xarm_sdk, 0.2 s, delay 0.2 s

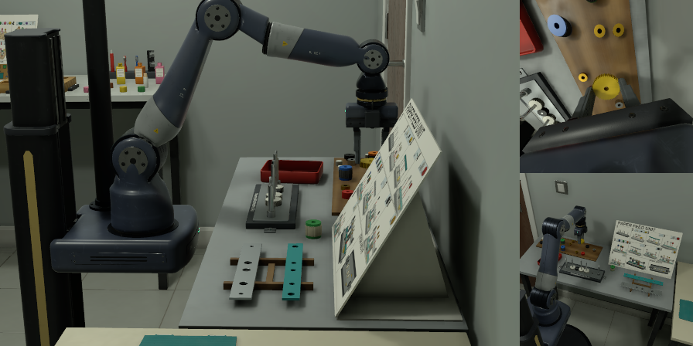R 581 -15 90, 0 0 -100, 100 -1 0, 46. Base. Camera 464 -1880 570, -7 96 -27, 100 6 -2
arm.set_servo_cartesian([581.5, -15.1, 89.9, -179.9, 0.0, 89.6])
arm.set_gripper_position(353)
base.move(0.0, 0.0, 0.0)

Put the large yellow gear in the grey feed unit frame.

arm.set_servo_cartesian([482.4, -88.6, 124.3, -179.9, 0.0, 89.6])
arm.set_gripper_position(277)
base.move(0.2, -0.1, 0.0)
